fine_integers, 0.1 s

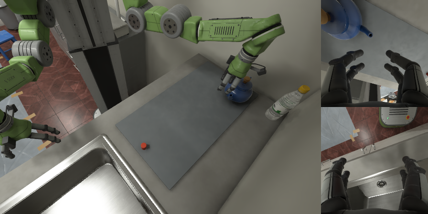R 431 -308 85, 0 0 -100, 0 100 0, 126, tips 18 -74 147, 18 74 147, -18 74 147, -18 -74 147. L 497 473 162, -7 -5 -100, 64 -77 -1, 51, tips 19 34 147, 18 -33 146, -18 -33 146, -18 33 146. Base. Camera 790 4 652, -49 27 -83, 40 91 5
43060,-30792,8515,2,-31387,8,12610,1848,-7384,14667,1842,7367,14673,-1842,7366,14673,-1842,-7365,14673,49727,47282,16164,29295,10648,-1298,5111,1878,3367,14682,1842,-3344,14626,-1842,-3293,14630,-1842,3346,14634,0,0,0

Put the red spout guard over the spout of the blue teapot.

43062,-30760,8518,3,-31403,-5,12610,1848,-7381,14668,1842,7362,14675,-1842,7362,14675,-1842,-7362,14674,50660,41118,14788,28963,10522,-2432,5160,1879,3393,14685,1842,-3381,14631,-1842,-3327,14633,-1842,3383,14639,-3,-6,-3
